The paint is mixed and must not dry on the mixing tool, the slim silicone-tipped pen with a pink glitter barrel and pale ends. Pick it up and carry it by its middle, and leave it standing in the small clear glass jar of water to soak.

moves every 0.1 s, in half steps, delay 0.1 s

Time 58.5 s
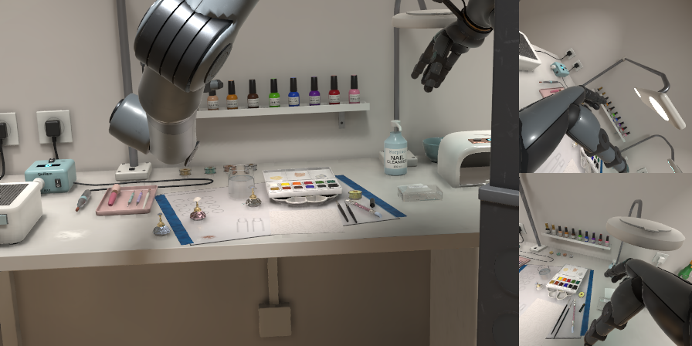C514 R578560641453588505506498600096t517487622i529606624m506607625r482607621e675484581 L471553607573492568567492427096t517513622i529394624m506393625r482393621e482523481

hold
Rm500498500
Rm500481499r501490501
Rm500456486r504458495
Ri500499500m500444464r505436468
Rm500456457r504446448
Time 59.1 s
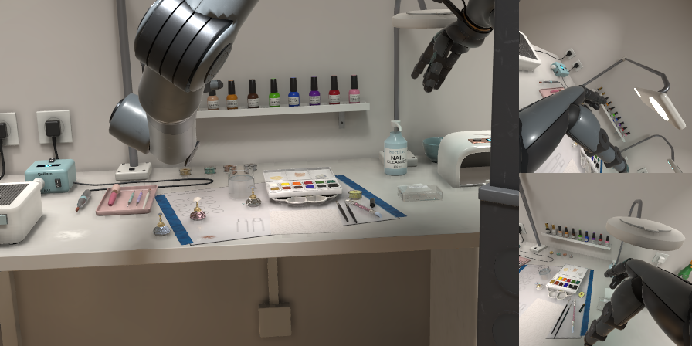C514 R578560641453588505506498600087t517487622i529606624m506576618r484581621e675484581 L471553607573492568567492427096t517513622i529394624m506393625r482393621e482523481

Rm500479467r501474452
hold
Rm500498493r500500492
Ri500499501m500500495r500500497
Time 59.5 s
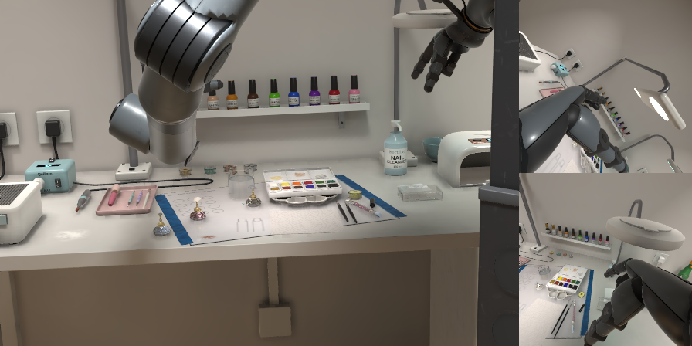C514 R578560641453588505506498600071t517487622i529605624m506544579r487540568e675484580 L471553607573492568567492427096t517513622i529394624m506393625r482393621e482523481

R496506505498496499500t500506502i499489502r500500499
R491518512496488499500t500511502i498483500
R481528514497478501500t500512502i499486499
R471534512498468506500t500511500i499490493
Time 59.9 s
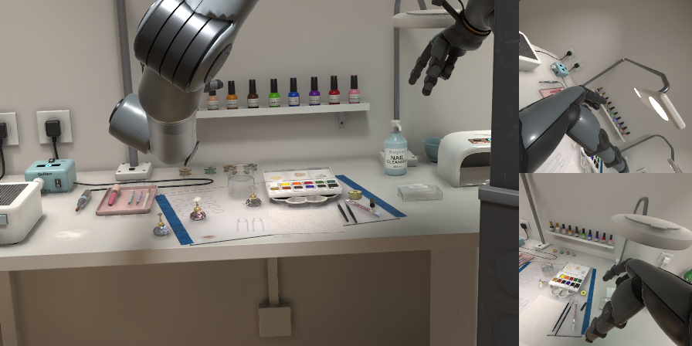C514 R577563642453588501500499600056t517494624i528591625m506544575r487540567e675484584 L471553607573492568568492427096t517513622i529394624m506393625r482393621e482523481

R466534510503464510500t500510495i499490487
R463528507507466514500t500509491i499489486
R464520505514468514500t500511485i499490490
R464516505518470514500t500511487i499490496
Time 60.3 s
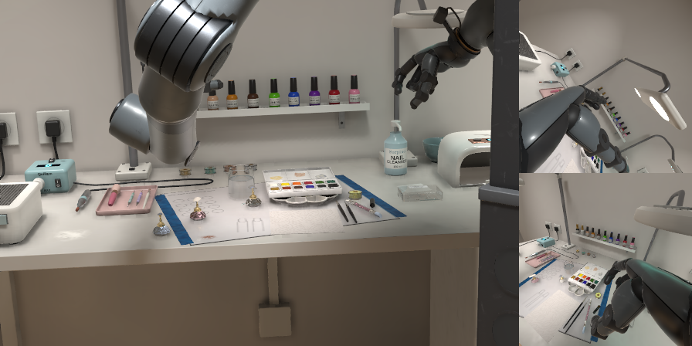C514 R569570643447585491475494597036t517508618i527577611m506544575r487540567e673490590 L471553607573492568568492427096t517513622i529394624m506393625r482393621e482523481

R465516506523472512500t500511492i499490499
R469516507528474511500t500510497
R472516506529478507500t500511499i499495500
R473516504531480504500t500505500i500499500
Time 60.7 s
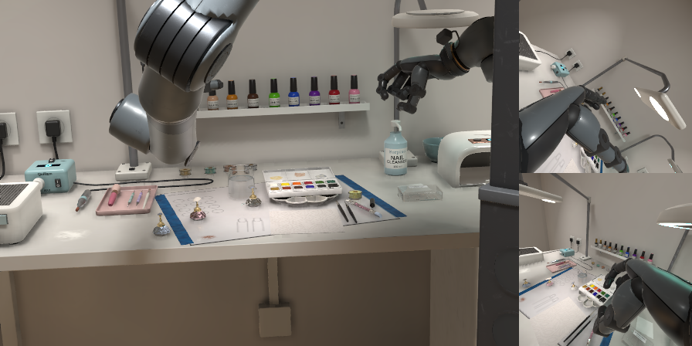C514 R562573645442581496457474587018t517521608i526567609m506544575r487540567e666505580 L471553607573492568567492427096t517513622i529394624m506393625r482393621e482523481

R473516504532480500500t501502499i500496498m500500499r500500498
R474518507533482498500t500497500i500498500m500500501r500501500
R476522506534482496500t500502500m500500501
R481522505533482492500t500503500m500500501r500500501
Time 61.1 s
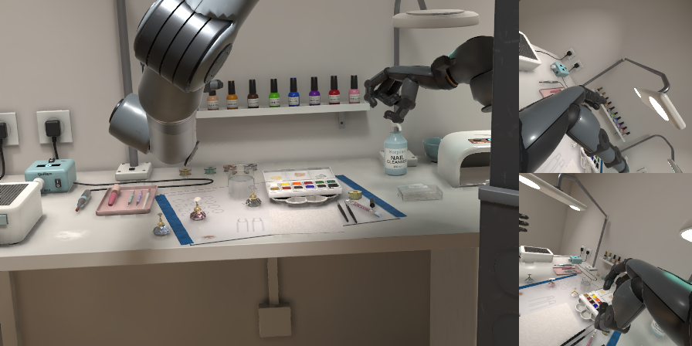C514 R555577646442581508446455571013t518524607i525564608m506544575r487540566e654518568 L471553607573492568568492427096t517513622i529394624m506393625r482393621e482523481

R481522505532482489500t500504500
R483522504532482489500t500503499i500496499m500500499
R486522503531482487500t500508497i499491496m500500497r500500497
R488522504530484484500t500501500i500499500m500500499r500500499
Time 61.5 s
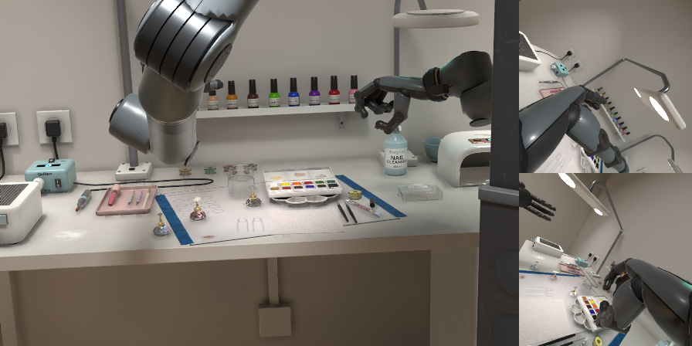C514 R551581648446582520434444550008t518528607i525562608m506544575r487540567e644525563 L471553607573492568568492427096t517513622i529394624m506393625r482393621e482523481

R490524504530482484500t500500501i500503501m500500501r500500501e488512513
R490524504528482483500r500500502
R492524503529482481500
R494524504529482481500
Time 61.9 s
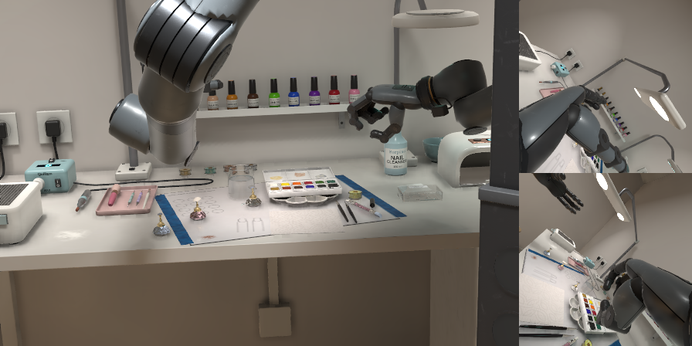C514 R549587649453582532421445527007t517530608i525563609m506544575r487540567e641528565 L471553607573492568568492427096t517513622i529394624m506393625r482393621e482523481

R498524506527480481500
R500522506525480480500
R501522507525482480500
R503522508526482478500
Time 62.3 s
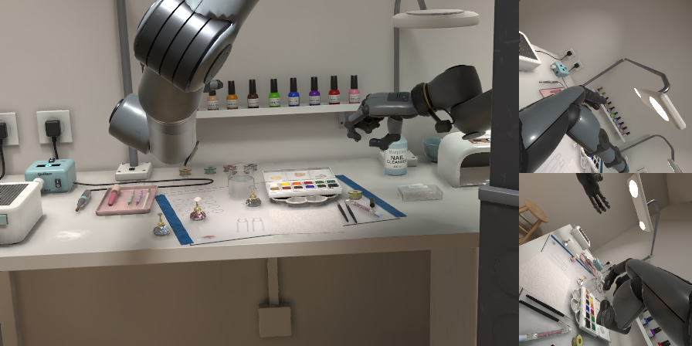C514 R549591650460581543412453505007t517529608i525563609m506544575r487540567e639530568 L471553607573492568567492427096t517513622i529394624m506393625r482393621e482523481

R507522509526480478500
R506520511526480478500
R508518512523482479500
R509514510519484484500
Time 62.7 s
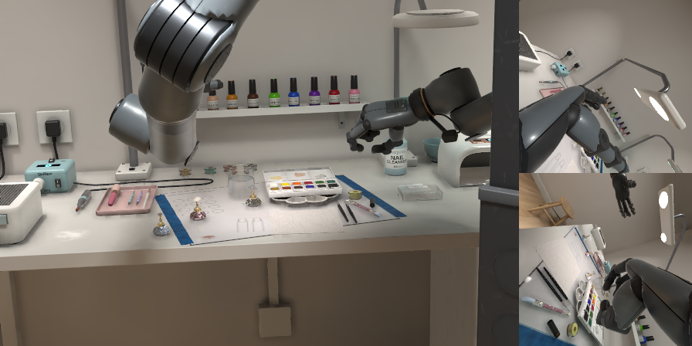C514 R550596653466577554406470484007t517529608i525563609m506544575r487540567e641530573 L471553607573492568567492427096t517513622i529394624m506393625r482393621e482523481

R507512509514488486500
R504508506511492489500
R501504503507496494500
R502502501
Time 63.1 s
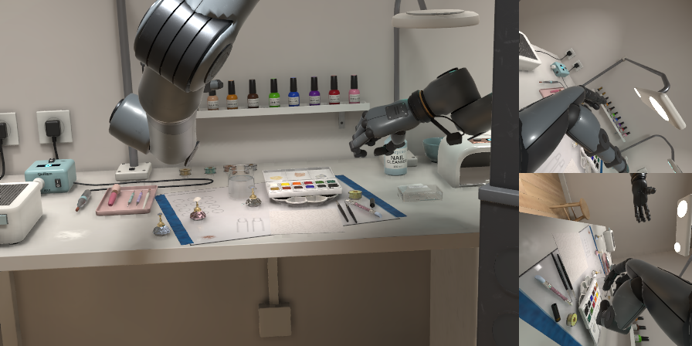C514 R551598655468574559406481474007t517529608i525563609m506544575r487540567e642530577 L471553607573492568567492427096t517513622i529394624m506393625r482393621e482523481

hold
R500500500
hold
R497510497
R495526491500498500500
R494546489
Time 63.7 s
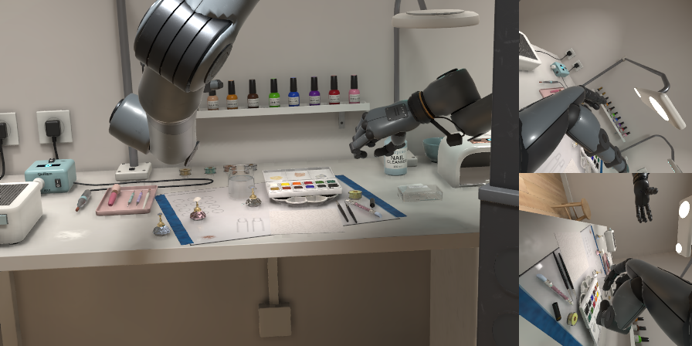C514 R551599655469574559405481473007t517529608i525563609m506544575r487540567e641530577 L471553607573492568567492427096t517513622i529394624m506393625r482393621e482523481

R492564488
R492568488498498499500
R495562491e470514510
R499548497e481510514
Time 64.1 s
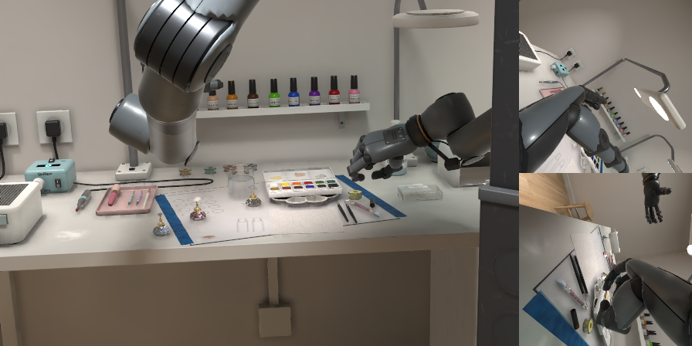C514 R549612652467574558406481472007t517529608i525563609m506544575r487540567e633535575 L471553607573492568568492427096t517513622i529394624m506393625r482393621e482523481

R500536500e487506512
R501522498e491504507
hold
hold
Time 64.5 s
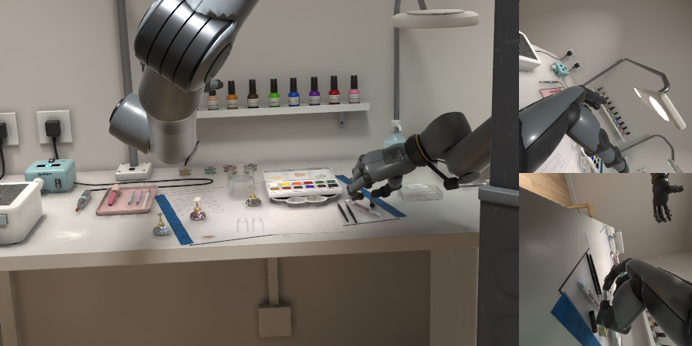C514 R549620652467575558406481472007t517529608i525563609m506544575r487540567e629536577 L471553607573492568568492427096t517513622i529394624m506393625r482393621e482523481

hold
R500504500
R497508501
R495508502
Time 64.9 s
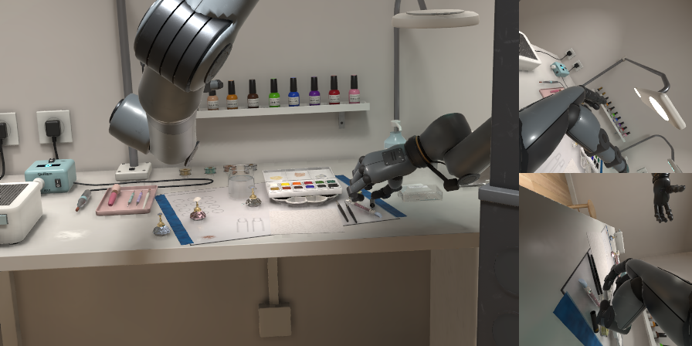C514 R549620651467575558406481472007t517529608i525563609m506544575r487540567e629536577 L471553607573492568567492427096t517513622i529394624m506393625r482393621e482523481

R495508502e496502509
R495510502502500501500e498502510
R495510502
R497510503
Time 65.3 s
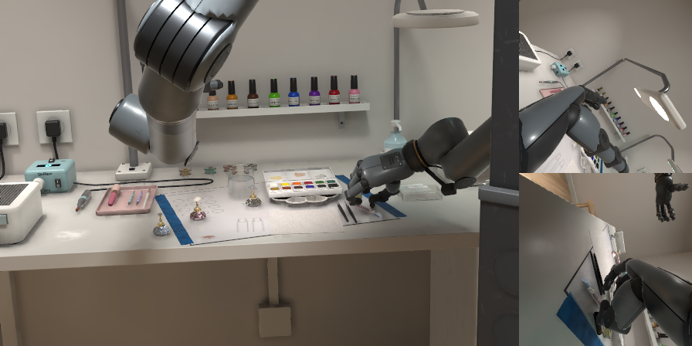C514 R548623652467574559406481471007t517529608i525563609m506544575r487540567e628537579 L471553607573492568567492427096t517513622i529394624m506393625r482393621e482523481

R499510502
R500512500
R500512500
R500512500
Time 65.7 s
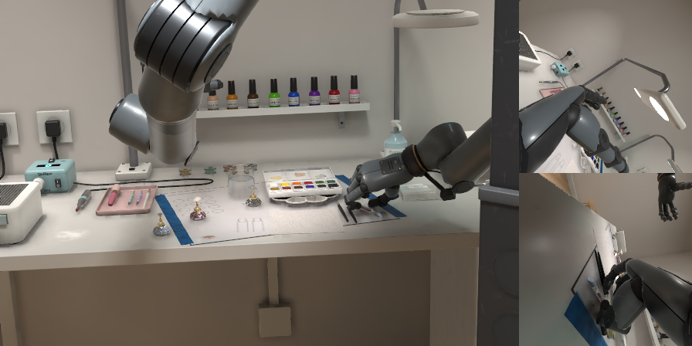C514 R547625652467574559406481471007t517529608i525563609m506544575r487540567e626538579 L471553607573492568567492427096t517513622i529394624m506393625r482393621e482523481

R501512498
R500512500
R500500500i500501501
hold
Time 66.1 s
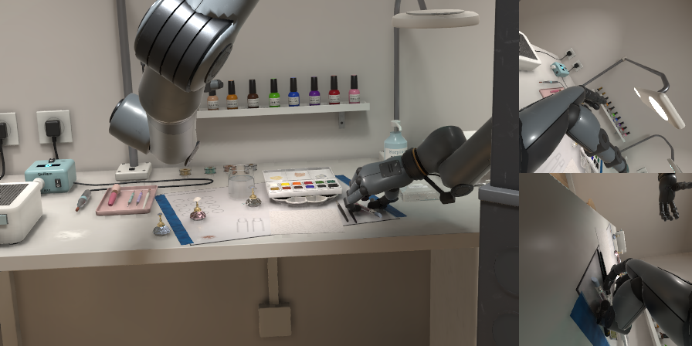C514 R547626652466574559406480471007t517530607i525563608m506544575r487540567e624538580 L471553607573492568567492427096t517513622i529394624m506393625r482393621e482523481

Ri500501501
R500500500
hold
hold
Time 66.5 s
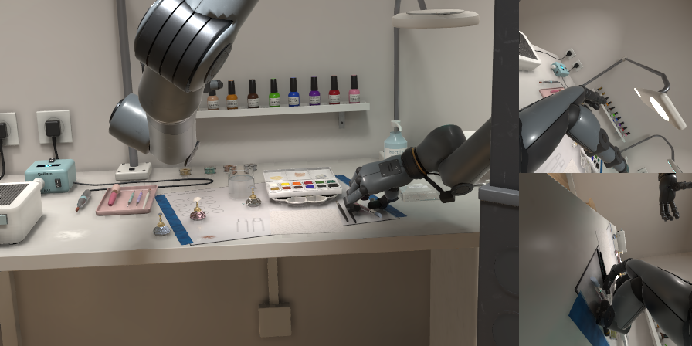C514 R547626652467574558406481471008t517529608i525564609m506544575r487540567e625538580 L471553607573492568567492427096t517513622i529394624m506393625r482393621e482523481

hold
hold
hold
Rt500505500i500495500
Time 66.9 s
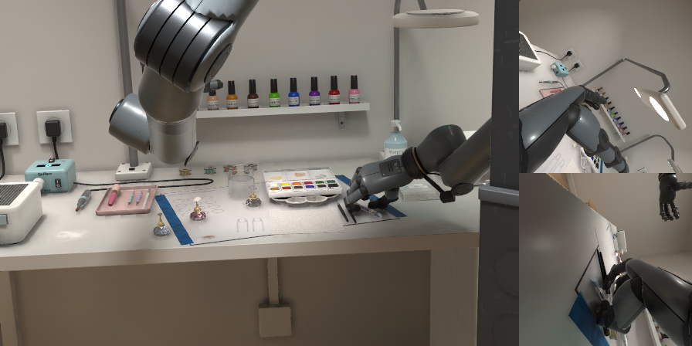C514 R547626652467574559406481471008t517529608i525564609m506544575r487540567e625538580 L471553607573492568568492427096t517513622i529394624m506393625r482393621e482523481

hold
Ri500494500
Rt500502500i500494500
Rt500501500i500495500
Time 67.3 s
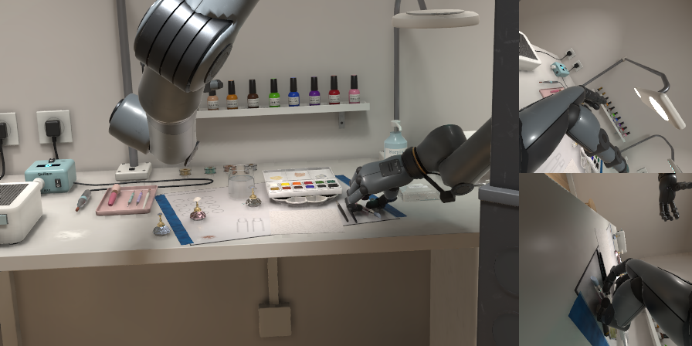C514 R547626652467574559406481471001t517534608i525558609m506544575r487540567e625538579 L471553607573492568568492427096t517513622i529394624m506393625r482393621e482523481

Rt500502500i500494500
Rt500503500i500495500
Rt500500499i500499499
Rt501503498i500498498m500500498r500500498
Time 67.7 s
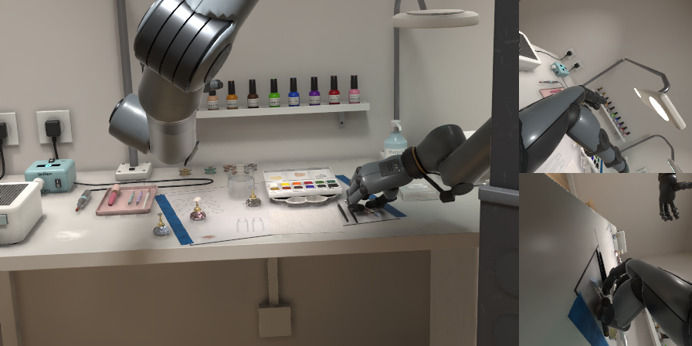C514 R547626652467574559406481471000t517534608i524553610m506544575r487540567e625538579 L471553607573492568568492427096t517513622i529394624m506393625r482393621e482523481

Ri500497497m500500497r500500497
Ri500497499
Rm500500497r500500497
Rt500503499m500500497r500500497
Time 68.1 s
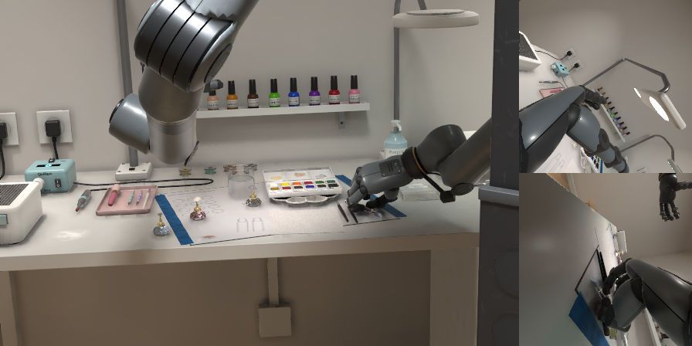C514 R547626652467574559406481471000t517535608i525554609m506544572r487540564e625538579 L471553607573492568567492427096t517513622i529394624m506393625r482393621e482523481

Rm500500497
Rr500501498
R500494500
R499484502
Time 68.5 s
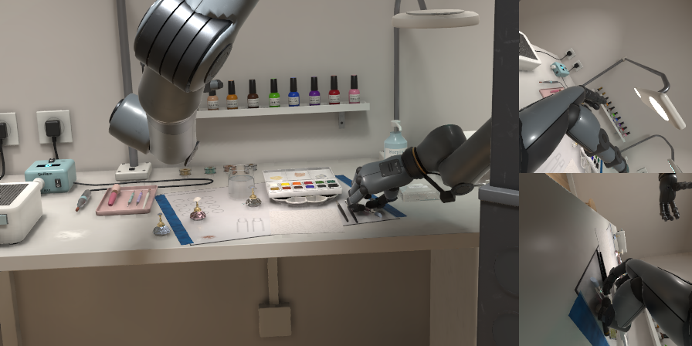C514 R547626652467574559406481472000t517535608i525553609m506544569r487541561e625538579 L471553607573492568567492427096t517513622i529394624m506393625r482393621e482523481

R497470503
R494456504
R486446507
R478438513499500504500
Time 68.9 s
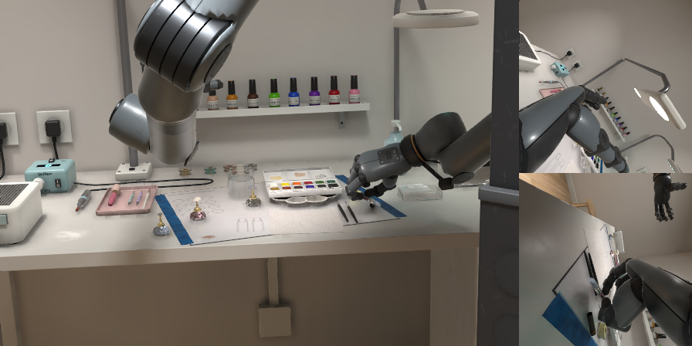C514 R547618653467574559406481472000t517535608i524553609m506544569r487541561e630536580 L471553607573492568567492427096t517513622i529394624m506393625r482393621e482523481

R474444517494506510500
R478460517488512519500
R479470515483516526500
R479472515480518529500
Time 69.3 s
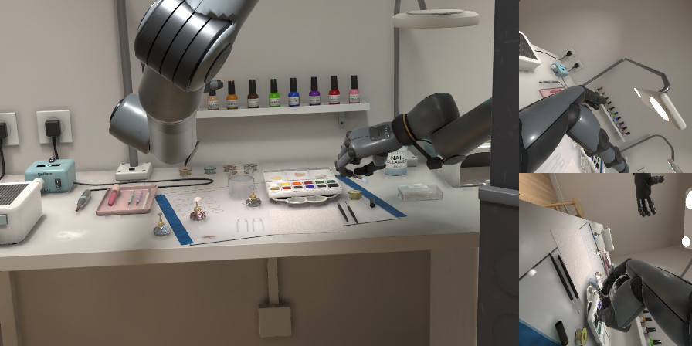C514 R542608656464575556407470479000t517535608i524553609m506544569r487541561e634535582 L471553607573492568567492427096t517513622i529394624m506393625r482393621e482523481

R479476515479518526500
R478478517479518526500
R475480518477518525500
R475482520476518523500
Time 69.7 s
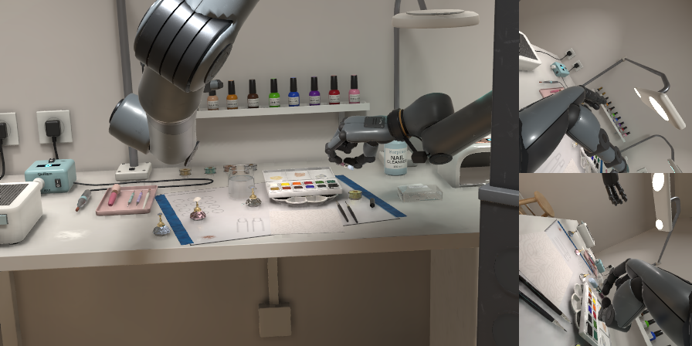C514 R536603660455575549413450498000t517535608i524553609m506544569r487541561e629537580 L471553607573492568567492427096t517513622i529394624m506393625r482393621e482523481

R475482520477518521500
R475482520477518521500
R473484519475520520500
R473486519473520519500
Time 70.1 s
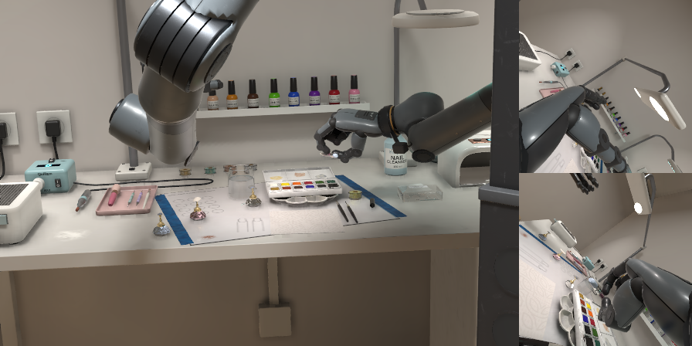C514 R531599664449576541423439519000t517535608i524553609m506544569r487541561e623539581 L471553607573492568568492427096t517513622i529394624m506393625r482393621e482523481

R472486521473518519500
R472486521474518517500
R472490521473520515500
R470490520471520514500
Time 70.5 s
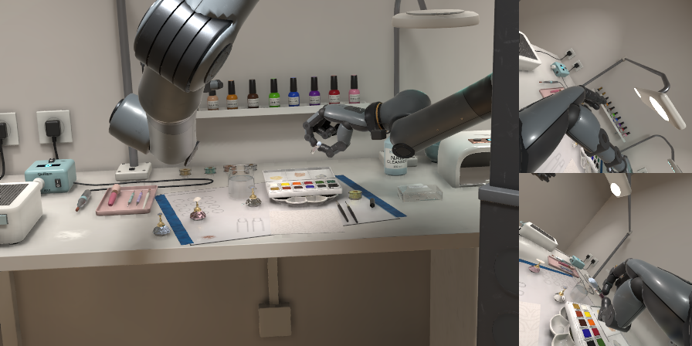C514 R525596668444576532436435542000t517535608i524553609m506544569r487541561e618540582 L471553607573492568568492427096t517513622i529394624m506393625r482393621e482523481

R470490520471520514500
R470488520471520512500
R471490523470520510500
R471490523470520510500
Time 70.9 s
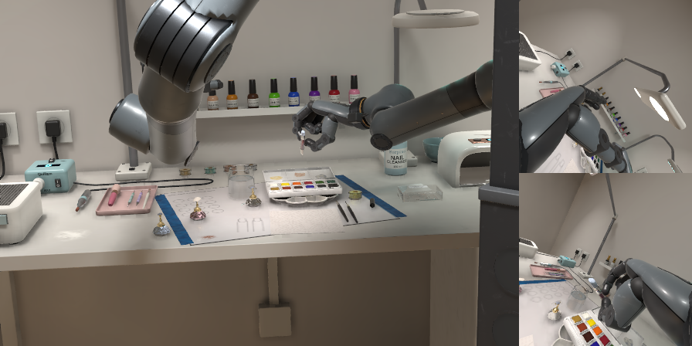C514 R518594672440577523450442564000t517535608i524553609m506544569r487541561e613541584 L471553607573492568568492427096t517513622i529394624m506393625r482393621e482523481

R471492523468520509500
R470492522469520507500
R470492522470520505500
R470492522468520504500
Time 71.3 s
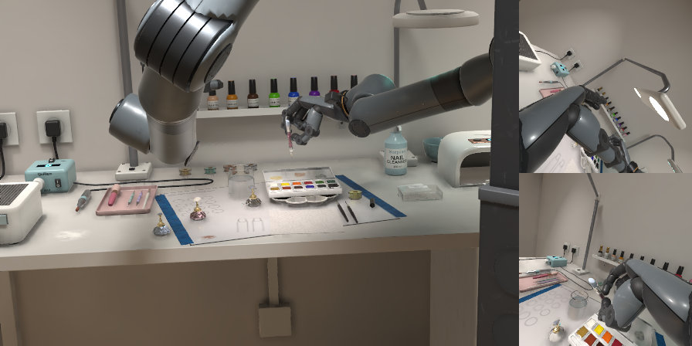C514 R511592677438578514464457583000t517535608i524553609m506544569r487541561e609542589 L471553607573492568568492427096t517513622i529394624m506393625r482393621e482523481

R470492522469520503500t502503498e480498533
R468492522469520503500t502504498i500497498m500500499e476496533
R470494522470522501500t502505498i500496498m500500498r500500499e476494538
R470492522468522500500r500500498e481492548
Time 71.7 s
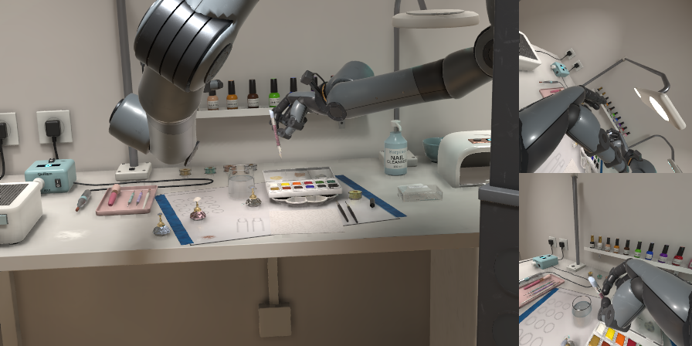C514 R504591681438578504478478595000t517534608i524553609m506544569r487541561e604541596 L471553607573492568568492427096t517513622i529394624m506393625r482393621e482523481

R469492524468520498500m500501498e481488557
R469490524469520496500m500501498r500501498e473486552
R472490521472520495500t501505498e464488537
R474490516475516497500
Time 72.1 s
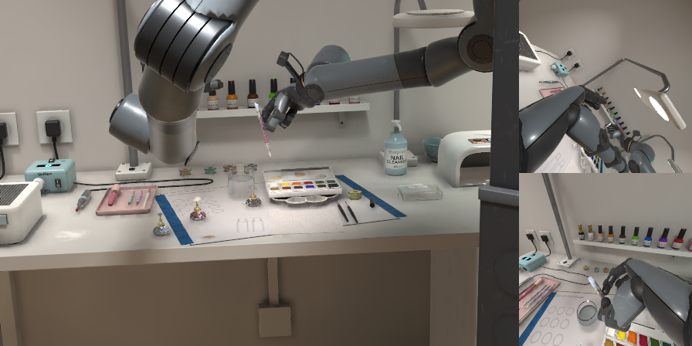C514 R498590686439579495493501600000t518535608i524553609m506545566r487542559e599539607 L471553607573492568568492427096t517513622i529394624m506393625r482393621e482523481

R481490510480512496500
R489490506486510497500t501504498i500497498
R494492504492506499500m500499501r500499501
R497496501496502499500m500499502r500499502
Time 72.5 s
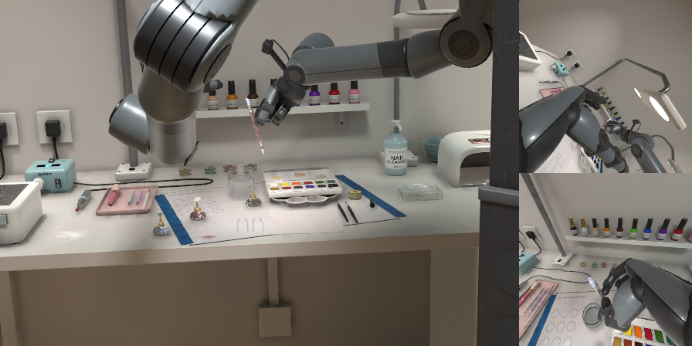C514 R494588688440579490502515599000t517535608i524553609m506545566r487542558e592537611 L471553607573492568568492427096t517513622i529394624m506393625r482393621e482523481

R500498500
Rm500500502r500500502
hold
R492500499
R478498496499502502500e495494513
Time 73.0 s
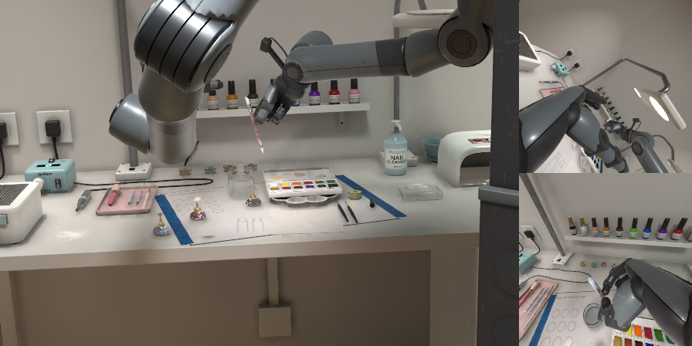C514 R494587688440579489503516599000t517535608i525553609m506544568r487542561e592537611 L471553607573492568567492427096t517513622i529394624m506393625r482393621e482523481

R459502490e482490519
R444510488e462486515
R446526489e461484517
R470550494e472486517
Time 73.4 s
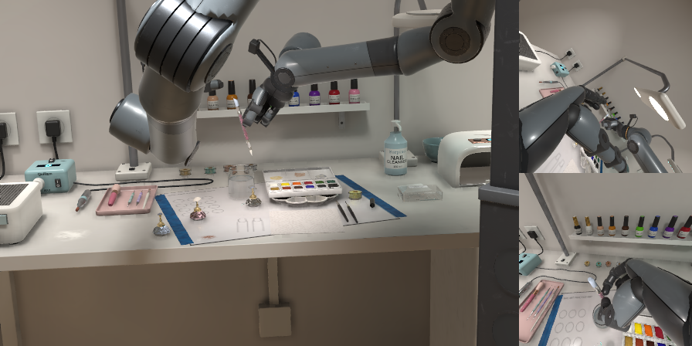C514 R486588686440579489503516599000t517535608i525553609m506544568r487542561e587535614 L471553607573492568568492427096t517513622i529394624m506393625r482393621e482523481

R494562500e481488514
R504560501e484490509
R506552502e481492503
R504544500t501505498i500496498m500500499r500500499
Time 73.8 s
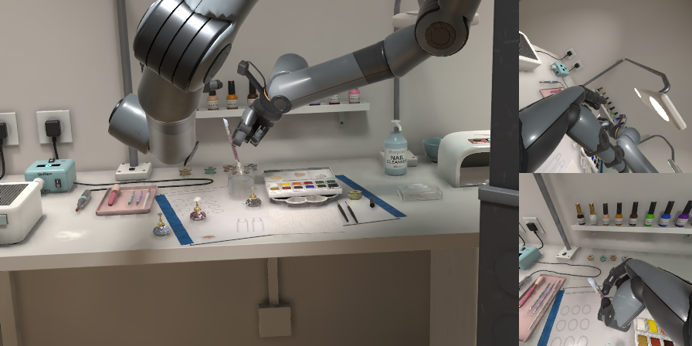C514 R482600685440579489503516599000t517535608i525553609m506544568r487542561e581532617 L471553607573492568568492427096t517513622i529394624m506393625r482393621e482523481

R503534499t501504498m500500498
R502524501i500497499m500500499
R503514499
R503506499m500500501r500500501
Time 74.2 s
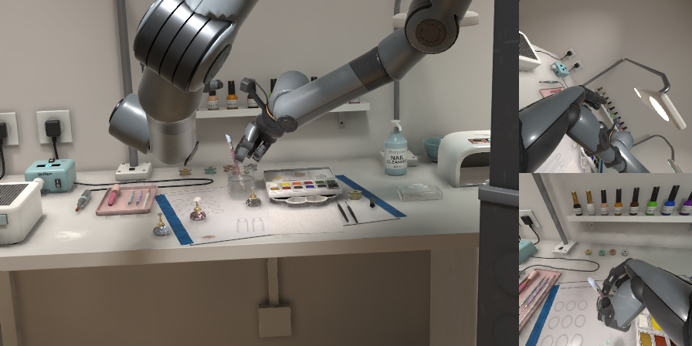C514 R483608685440579489503516599000t517535608i524553609m506544567r487542560e577531617 L471553607573492568568492427096t517513622i529394624m506393625r482393621e482523481

R502502501
hold
hold
Rt500502499i500499499
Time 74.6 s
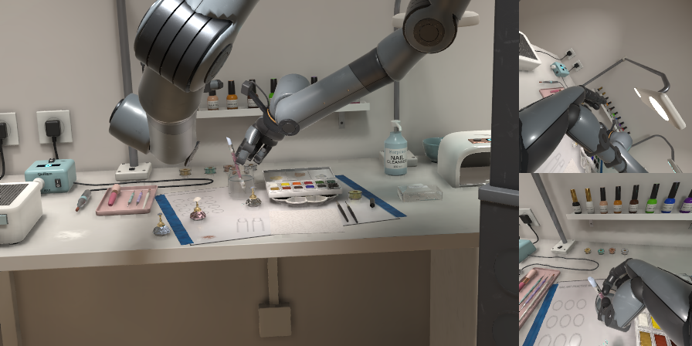C514 R483609685440579489503516599000t517535608i524553609m506544568r487542561e576531617 L471553607573492568567492427096t517513622i529394624m506393625r482393621e482523481

Rt501500500i500499500
Rt500499500i500501500
Rt500498500i500502500
Rt500497500i500503500
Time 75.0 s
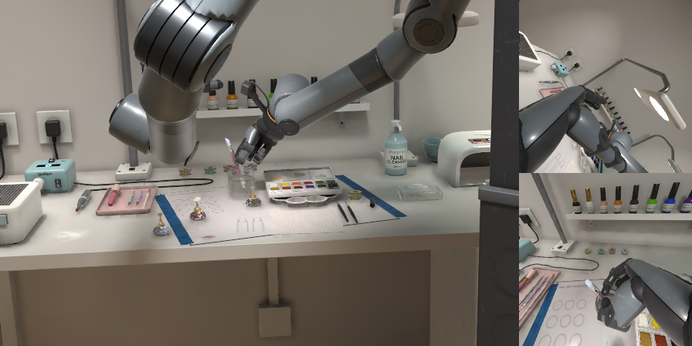C514 R483609685440579489503516599000t518534608i525554610m506544568r487542561e576531617 L471553607573492568567492427096t517513622i529394624m506393625r482393621e482523481

Rt500494500i501508500m500500502r500499502
Rt500491500i501512500m500500504r500499504
Rt500494500m500500505r500499504
R500500500499500502500m500500505r500500503
